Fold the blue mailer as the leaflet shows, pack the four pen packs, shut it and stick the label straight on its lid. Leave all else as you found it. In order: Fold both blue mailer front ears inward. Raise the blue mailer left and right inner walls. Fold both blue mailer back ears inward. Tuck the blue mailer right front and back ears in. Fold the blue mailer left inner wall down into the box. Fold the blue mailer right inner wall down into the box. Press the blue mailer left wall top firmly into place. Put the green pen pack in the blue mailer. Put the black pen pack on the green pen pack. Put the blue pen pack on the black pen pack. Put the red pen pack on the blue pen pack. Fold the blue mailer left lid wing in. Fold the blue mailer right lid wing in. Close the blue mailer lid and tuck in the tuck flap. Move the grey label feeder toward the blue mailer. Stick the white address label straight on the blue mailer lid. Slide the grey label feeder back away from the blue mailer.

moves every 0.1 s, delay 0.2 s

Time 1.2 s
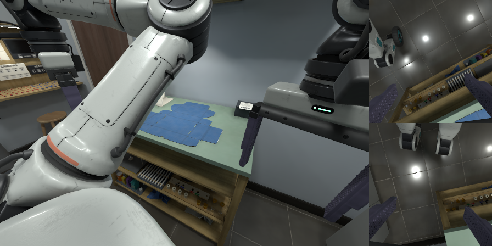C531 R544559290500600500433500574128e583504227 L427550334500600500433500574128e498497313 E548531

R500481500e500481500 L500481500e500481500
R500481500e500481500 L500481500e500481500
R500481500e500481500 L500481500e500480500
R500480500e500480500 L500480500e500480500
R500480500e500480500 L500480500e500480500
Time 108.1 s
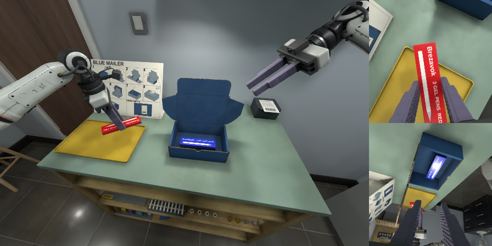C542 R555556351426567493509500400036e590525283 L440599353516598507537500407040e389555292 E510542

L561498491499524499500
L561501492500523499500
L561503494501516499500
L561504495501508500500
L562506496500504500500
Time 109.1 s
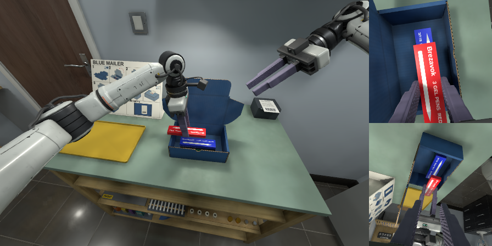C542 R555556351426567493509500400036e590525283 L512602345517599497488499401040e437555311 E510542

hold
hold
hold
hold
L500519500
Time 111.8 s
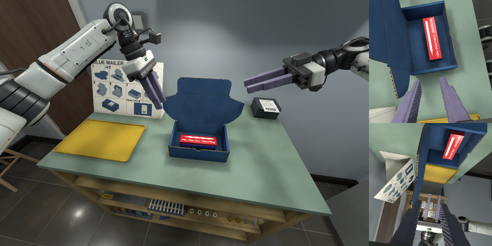C542 R551555355408536513486500401036e609538272 L478572363534594493484499401036e415539309 E510542

L500500506
hold
L500500501501499500500
hold
hold
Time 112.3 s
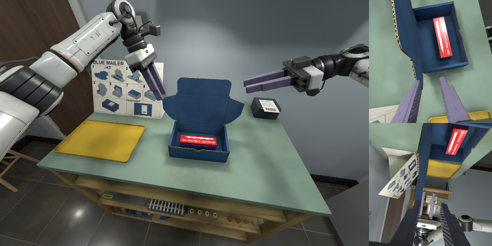C542 R551555355407534514485500401036e611539271 L478572367534594493484499401036e421536310 E510542

B502500502
B511500507
L500501500 B520500513
B521500514
B512500508
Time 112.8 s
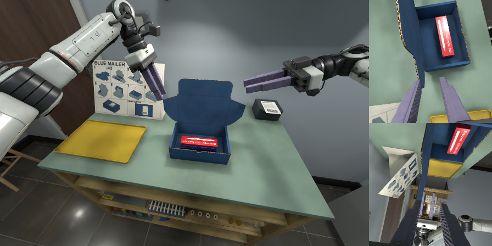C542 R551555355407534514485500401036e611539271 L478572367534594494485499401036e420537311 E510542

hold
hold
hold
hold
hold
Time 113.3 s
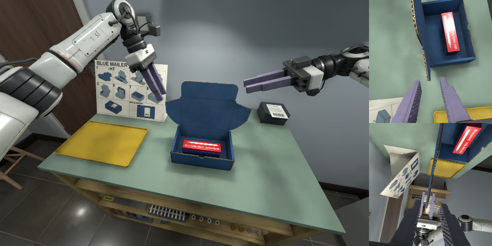C542 R551555355407534514485500401036e611539271 L478572366534594494484499401036e420537310 E510542

hold
hold
hold
R488505503499500500500 L505512500499499500500
R477509506498500501500 L509523499
R476510506498500501500 L509525499499499500500
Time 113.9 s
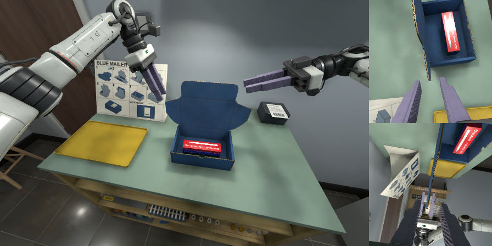C542 R551555355407534514485500401036e610539271 L478572367534594494485499401036e421538310 E510542

R482507504499500500464 L506519499499499500464
R490503501 L504511499500500500500
R497501500
L500500500
hold
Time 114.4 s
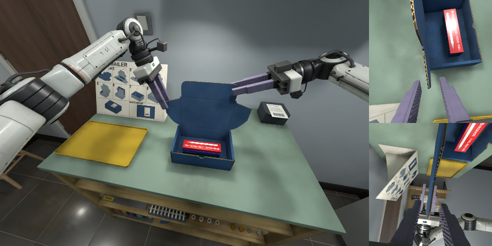C542 R541559357407534513485497401027e607541274 L482583366533594493486497401036e421542310 E510542

hold
R500500499503500500500
R499501494515500498500
R498502488530500496500
R498506484543500494500
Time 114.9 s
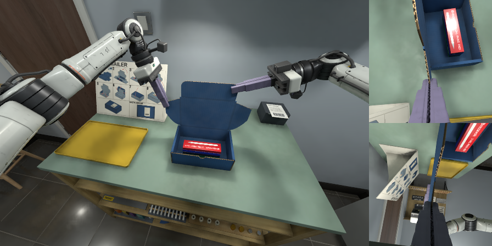C542 R541559357407534515485502401001e611542270 L482582366533594493486497401002e421542310 E510542

R498510482550499492500
R498514484552499492500
R498517487552499492500
R498518491550499492500
R499519494547499493500
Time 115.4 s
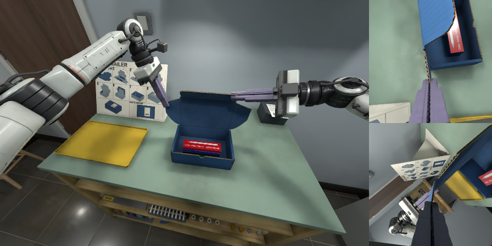C542 R540564349411521541490579439002e625557248 L482582366533594494486498401002e420542310 E510542

R499519497547500493500
R499520501548500492500
R500519504549500492500
R500519508551500492500
R500515508544501493500
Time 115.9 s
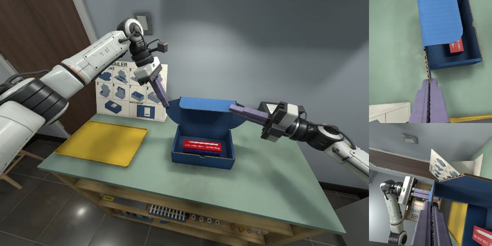C542 R540574347412491546504596527002e615584243 L482582366533594494486498401002e420542310 E510542

R499503501509501499500
R498491494473501504500
R499485492457500506500
R499483494454499507500e538453493
R500484498457499506500
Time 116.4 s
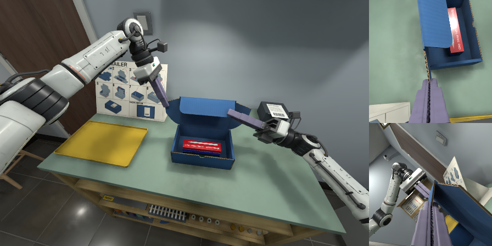C542 R539576347412485545507591542001e615584242 L481582366533594493486498401002e420542310 E510542

R501486499466500505524
R500493500481500503500
R500498500
hold
hold
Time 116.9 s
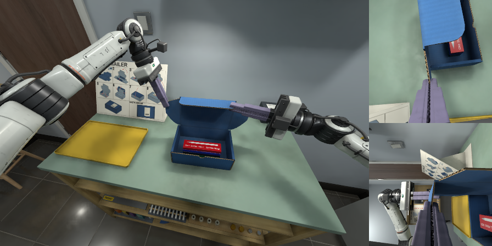C542 R539569346413506548497599483008e625567243 L482582366533594493486498401002e421542310 E510542

hold
R504499498499500500500
R519495491494500501500
R531492485493497499500
R529493488506485488500
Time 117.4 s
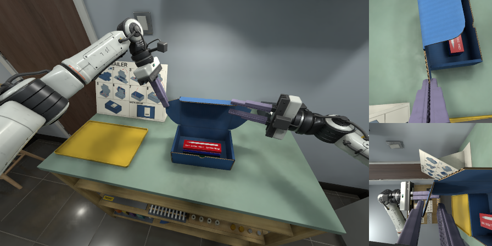C542 R541569345412506548497598482025e626565241 L482582366533594493486498401002e421542310 E510542

R522497496520474478500
R518499500525470474500
R517500501526469472510
R516501504527469472500
R514504508527469472500
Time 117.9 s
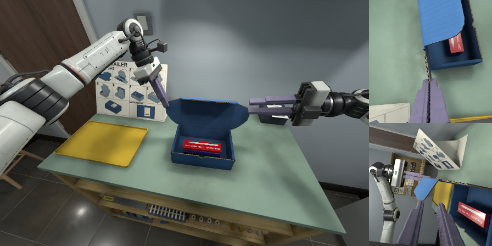C542 R555566341406529518531594512025e620556258 L482582366533594493486498401002e421542310 E510542

R511506512526469472500
R509506514526469472500
R508507514527469472500
R508508515527469472500
R508508516526469472500
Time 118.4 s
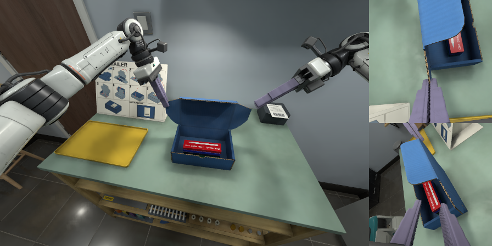C542 R562569347430571494544549575035e600536279 L482582366534594493486498401002e421542310 E510542

R507506515524472474500
R504503509514484485500
hold
R500500501501500500500
hold
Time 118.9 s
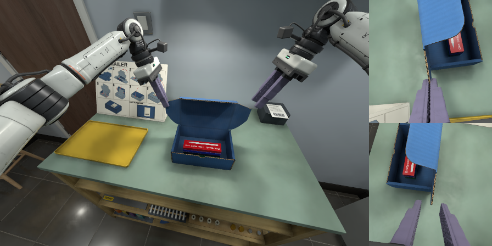C542 R566572353466594502515503599035e597530280 L482582366533594493486498401002e421542310 E510542

R499500500500500500500
R498503500
R495514501500501500500
R491523502500502500500
R491524501
